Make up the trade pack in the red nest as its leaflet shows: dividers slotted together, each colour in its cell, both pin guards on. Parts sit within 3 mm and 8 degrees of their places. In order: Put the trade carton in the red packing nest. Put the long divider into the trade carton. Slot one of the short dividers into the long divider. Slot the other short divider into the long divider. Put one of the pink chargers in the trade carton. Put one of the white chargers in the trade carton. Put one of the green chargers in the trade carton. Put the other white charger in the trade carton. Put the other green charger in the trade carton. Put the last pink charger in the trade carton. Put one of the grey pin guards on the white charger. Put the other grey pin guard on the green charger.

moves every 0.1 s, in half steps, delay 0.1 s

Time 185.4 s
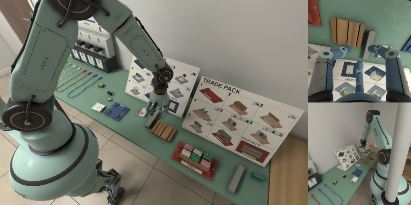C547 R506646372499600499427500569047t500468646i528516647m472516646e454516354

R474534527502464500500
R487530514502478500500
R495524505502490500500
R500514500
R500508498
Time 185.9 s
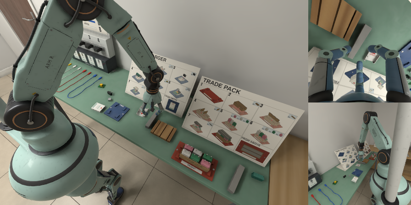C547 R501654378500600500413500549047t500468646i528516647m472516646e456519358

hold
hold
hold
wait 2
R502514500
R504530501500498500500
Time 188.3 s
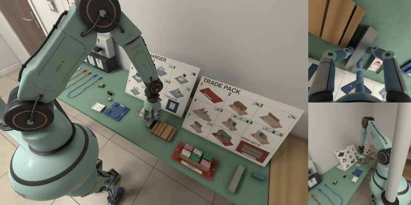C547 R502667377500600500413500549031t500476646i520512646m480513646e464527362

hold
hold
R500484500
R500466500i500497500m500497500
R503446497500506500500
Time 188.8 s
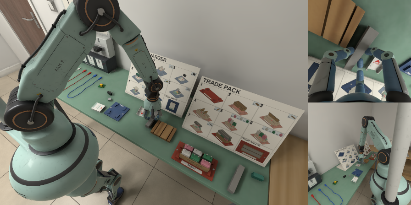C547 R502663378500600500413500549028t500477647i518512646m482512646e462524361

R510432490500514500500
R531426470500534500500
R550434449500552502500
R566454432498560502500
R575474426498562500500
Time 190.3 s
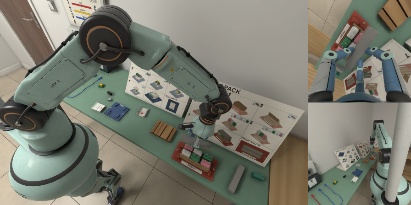C547 R553642325499600500543501590028t500476647i518512646m482512646e478535330

R523518478498520500500i498498499m501498499
R508520493
R500516500500502498500
R500508500
hold
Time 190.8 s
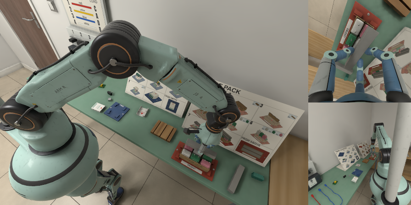C547 R556646323499600499552501586028t500477647i518512646m482512646e481539328

R500502500
hold
hold
Ri499497499
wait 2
R498502502500498502500
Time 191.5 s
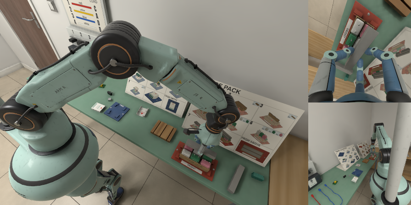C547 R556646323500600499552501586028t500477647i518512646m482512646e481539328

R498504502499496504500
R500508502499496506500
R500512502499498506500
R500516500
R500518500
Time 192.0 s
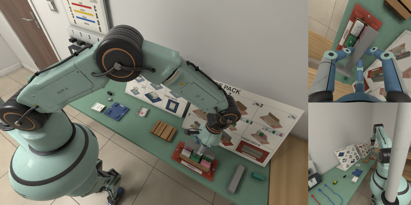C547 R555649323495600499549503587028t500477647i518512646m482512646e483542329

R500516500
R500512500
R500508500t500505498i500496499
R500504500
R500502500
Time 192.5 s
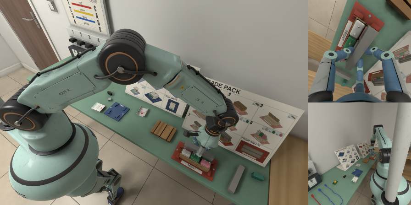C547 R555652323495600499549503587028t500477647i518512646m482512646e484543329

Ri498498499
hold
hold
Rt500502500i499499500m500499500
Rt500499500i500499500m501500500
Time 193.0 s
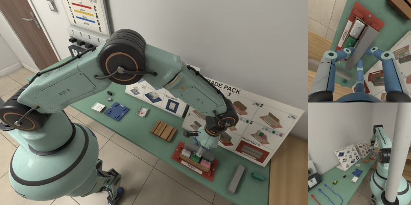C547 R555652323495600499549503587028t500477647i518512646m482512646e484543329

Rt500498500i502501500m498501500
Rt500497500i504501500m497502500
hold
Rt500498500m498501500
Ri502500500m498500500
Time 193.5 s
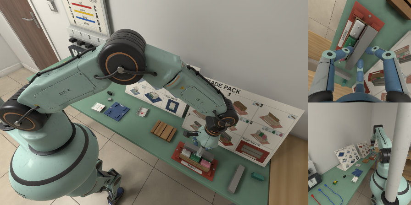C547 R555652323495600499549503587036t500472647i522513646m479514646e484543329

Rt500500499
R500498500m498499500
R500496500m498499501
R500490500m499500501
R500482500
R500480500i501500500
R500484500
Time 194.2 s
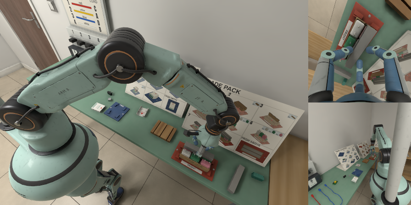C547 R555649323496600499549503587037t500473646i523513646m477514647e483542329

R500488500
hold
R500498498
R500498500
R500498500
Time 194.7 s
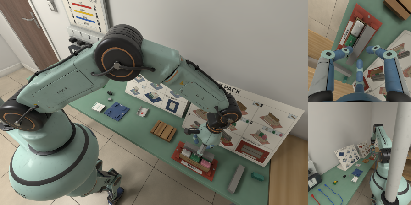C547 R555647323495600499549503587038t500473646i523513646m477514647e483541329

hold
hold
Rt500496502i504502502m496502501
Rt500475504i522513504m478512503
Rt500446498i545526499m452528498
Rt500433484i559535485m442533487
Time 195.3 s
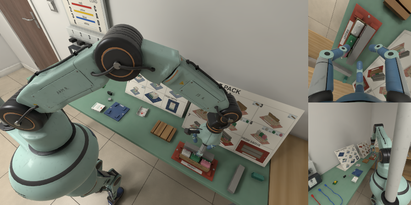C547 R555647323495600499549503587089t500446650i545526651m455526651e483541329

Rt500448479i551530478m449529478
Rt500470482
hold
Ri504502496
hold
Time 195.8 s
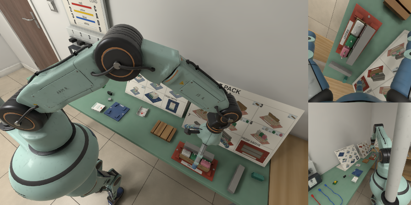C547 R555647323495600499549503587142t500392629i595555629m405555629e483541329

Rt500499498
hold
Rt500512509i489493508m512494508
R500496500t500512510
R500492500t500511509i489494508m509495506
R500488500i497498502m502499501
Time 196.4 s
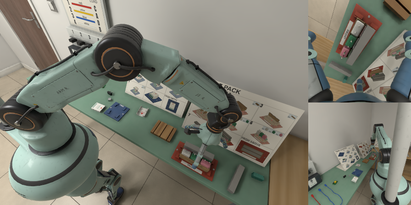C547 R555646323495600499549503587142t500401636i586549636m415550636e482540329

R500486500t500501500i497499501m503498502
R500486500t500502501i496498503m506496504
R500488500t500502501i498499501m502498501
R500492500t500503502i498499502m502499501
R500496500
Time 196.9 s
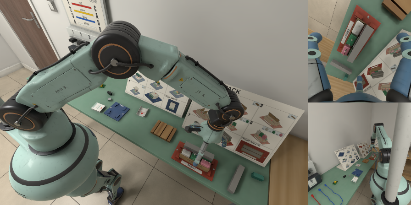C547 R555643323496600499549503587142t500406639i581547639m419547639e481539329

R500498500i499499501
Rt500499500i501500500m499500501
Rt500501501i497498502m501499501
Rt500499500i501500500m500500501
B500499500
Rm499500500 B500494500
B500487501
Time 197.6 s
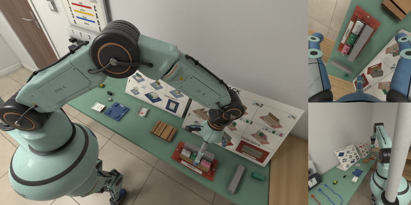C547 R555642323496600499549503587142t500406640i581546640m419547640e482539328

B501480501
B501474502
B501470502
B501468502
B502467502
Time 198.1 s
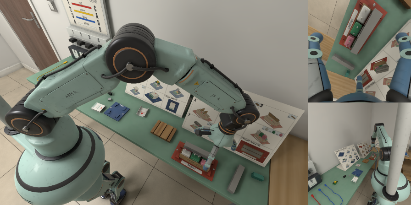C547 R567642317496600499549503587142t500406640i581546640m419547640e494539322

B502466502
B501468501
B501472501
B501477501
B501483501
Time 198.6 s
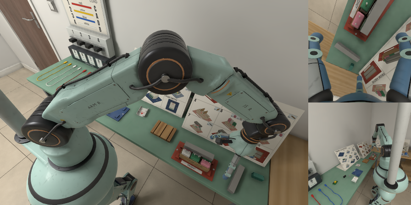C547 R582643310495600499548503587142t500406640i581546640m419547640e509539314

B500489501
hold
hold
hold
hold
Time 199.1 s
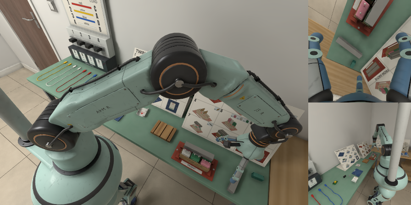C547 R585642308496600499548503588142t500406640i581546640m419547640e511539313

hold
hold
hold
hold
R505500497498492500500
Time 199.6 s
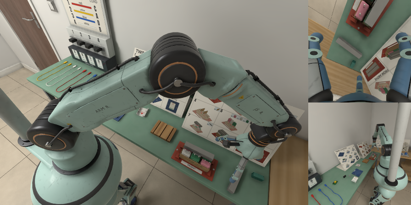C547 R585642308496600499548503588142t500406640i581546640m419547640e511539313

R508502491496482501500
R513504486495470503500
R518504483493460503500
R525504479489450502500
R528506475488442499500
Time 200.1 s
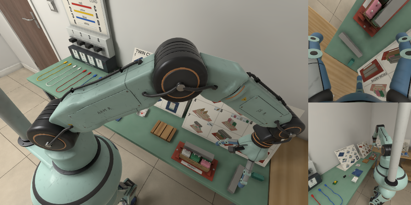C547 R589643305495600492524508597142t500406640i581546640m418547640e514543313

R528506475486438497500
R526506475486438497500
R526508475486438497500
R526512473489440494500
R526514473490440492500
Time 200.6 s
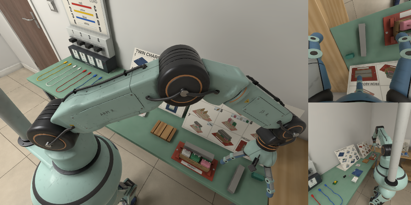C547 R597645297505598480466521592142t500406640i581546640m418547640e515545313

R524514474490440492500
R516516481491450492500
R510516490493462492500
R505516495497476495500
R500516498498490498500
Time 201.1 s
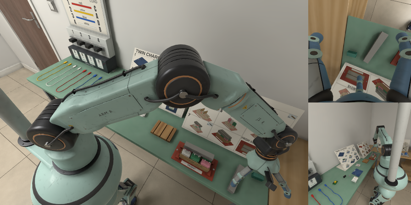C547 R602649292522595479431530565142t500406640i581546640m418547640e514544311

R500512500
R500508500500500500500
hold
hold
R500500500
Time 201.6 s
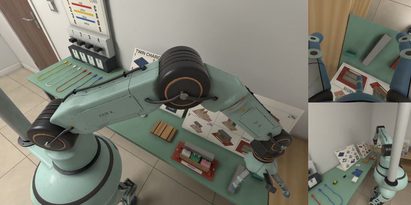C547 R602652292523595479429531564142t500406640i581546640m418547640e515545311

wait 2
R497514495
R496528491500498500500
R495540493
R497544495500498498500
R498538498
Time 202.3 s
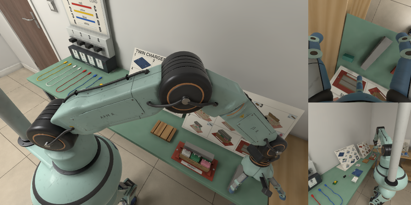C547 R601660291523595479428531563142t500406640i581546640m418547640e517548310

R500526500
R500514500
R500508500
hold
hold
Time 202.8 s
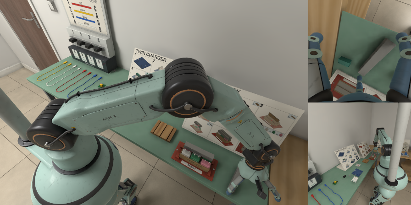C547 R601664290524595480428531562142t500406640i581546640m418547640e518551310

hold
Rt500507504i494497504m506497504
hold
Ri494497504m506497504
Rt500503502i495498503m505497503
Rt500502501i496498502
Rt500503502
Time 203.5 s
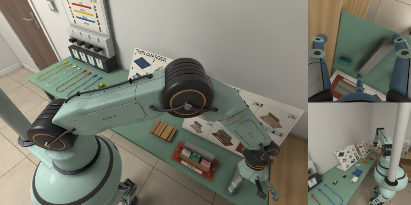C547 R601664290524595480428531562142t500414644i574543645m426542645e518551310

Rt500499500
Rt500502501i494497503m506497503
Rt500502500
Rt500505501i493496503m508496503
Rt500501500i500501500m501501500
hold
Rm501503500
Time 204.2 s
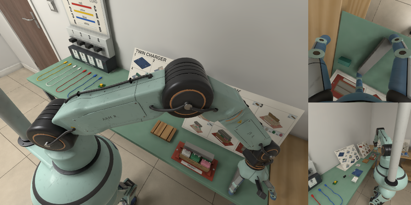C547 R601664290524595480428531562142t500418646i573541646m427540645e518551310

Rt500499500i498502500
hold
Ri498501501m502500501
Ri498500501
R500492500
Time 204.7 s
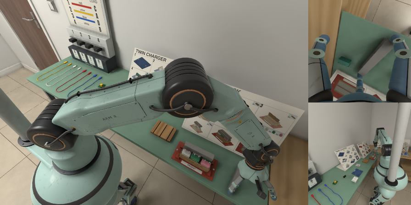C547 R601664290524595480428531562142t500416645i574543645m426543645e518551310

R500478500i497499501m503499501
R498456502500504500500
R493438503500510500500
R478428508500524500500
R454430515500546502500i497499502m503499502
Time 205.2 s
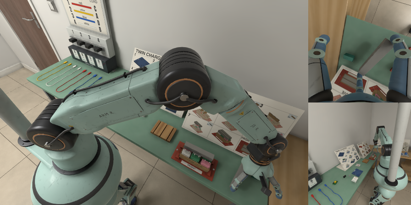C547 R599651291522595478435531569142t500416646i573542645m427542645e513542311

R434442523500558502500
R421460526500562500500i496499502
R412474528500564502500
R408482529500564502500i496499501m504499501
R408486527500562502500
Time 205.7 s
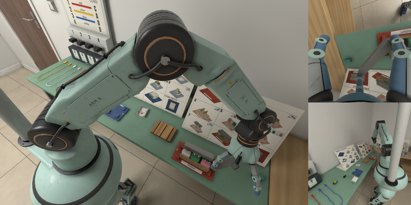C547 R577640298507595470483531594142t500416646i573542646m427542646e503528318

R408488529502562502500i496499501
R408492529502564502500
R408494529500564502500
R419498526500556502500
R437506519502546502500m505499502
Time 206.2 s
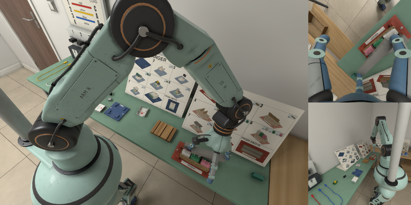C547 R552638306490595471537530588142t500417646i572542646m427542645e494520321

R459514512502530502500
R482520506502514502500
R495520503i496499502
R500514500
hold
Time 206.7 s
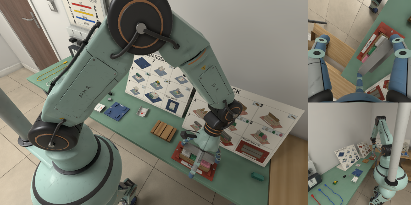C547 R546642307484595474549530582142t500417646i573542646m428542646e495520321

R500502500
hold
hold
Ri495499502
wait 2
R498502500498500502500
R497504497496500501500
R498508498496500501500
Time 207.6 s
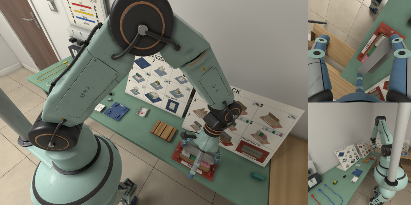C547 R546643307484595473549531582142t500417646i573542646m427542646e495521322

R498512500496500501500
R500518500
R500520500i495499501
R500518500
R500514500i495499501
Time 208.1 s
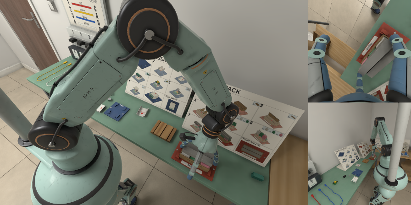C547 R546647307483594471548534581142t500417646i572541646m427542646e498523322

R500508500m505500502
R500504500i495500502
R500504500
hold
hold
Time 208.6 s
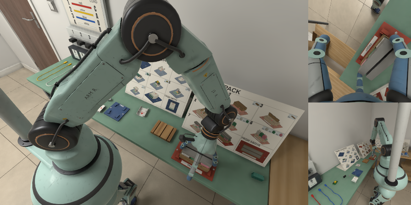C547 R546649307483594471548534581142t500417646i572542645m427542646e499524323

Rm506499502
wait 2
Rt500491495i503504497m497504496
Ri504504496m495504495
Ri505504496m494504495
Ri505502497m495502497
hold
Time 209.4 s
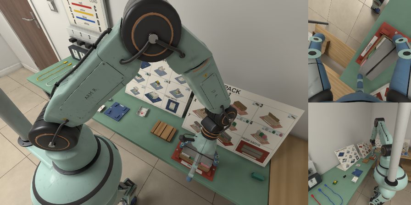C547 R546649307483594471548534581142t500408641i577546642m423546641e499524323

Ri502500499m498500500
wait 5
R500498500
R500494500
R500490500
R500480500
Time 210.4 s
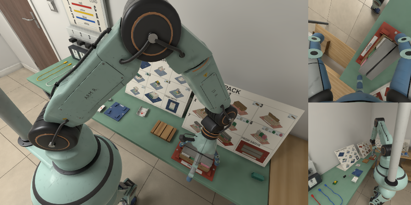C547 R546648307483594471548533581142t500407641i579546640m420546641e498523322

R500466500
R500450500
R498440500
R500438500
R500444500
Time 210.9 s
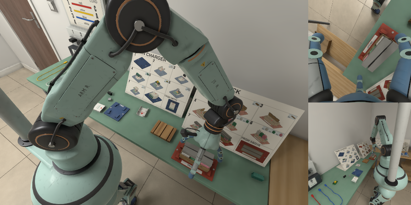C547 R546635307484594471548533581142t500407641i579546640m420546641e491517322

R500458500
R500474500
R500484500
R500492500
hold
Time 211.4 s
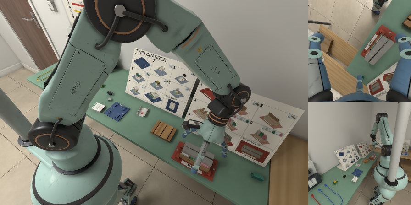C547 R546626307484594471548533581142t500407641i579546640m420546641e487514321

R502500500
hold
R500500500
hold
hold
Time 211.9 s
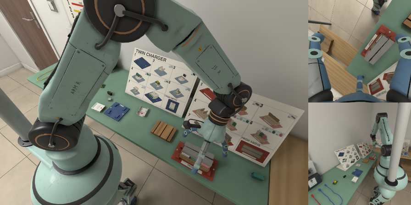C547 R546626307483594471548533581142t500407641i579546640m420546641e487514321

hold
hold
hold
hold
hold
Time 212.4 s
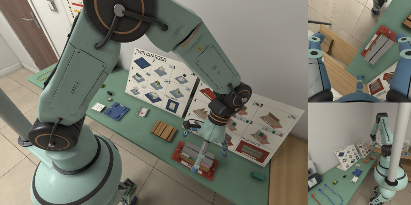C547 R546626307483594471548533581142t500407641i579546640m420546641e487514321

done
